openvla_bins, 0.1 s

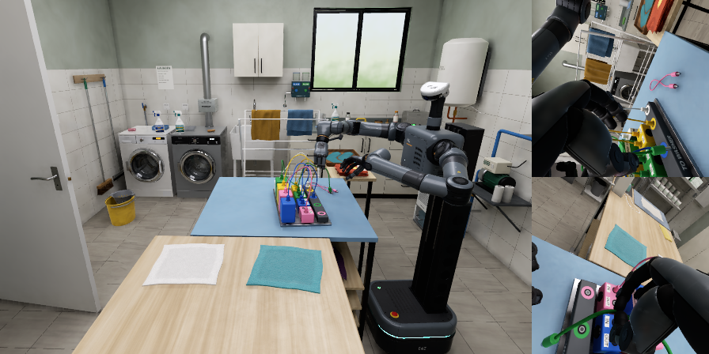R 289 -42 1591, -1 94 33, -32 31 -89, 0, tips 18 36 108, 24 51 110, 6 45 63, -14 43 56. L 416 -16 1582, -61 64 46, -3 57 -82, 44, tips 17 -16 123, 26 -77 125, 6 -77 125, -15 -77 121. Base. Camera 736, 0 -94 -34

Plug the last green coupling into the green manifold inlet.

128 128 128 128 128 128 1 128 128 128 128 128 128 128 128 128 128 128 128 128 128 128 128 128 128 118 128 128 128 128 128 128 128 128 128 128 128 128 128 128 128
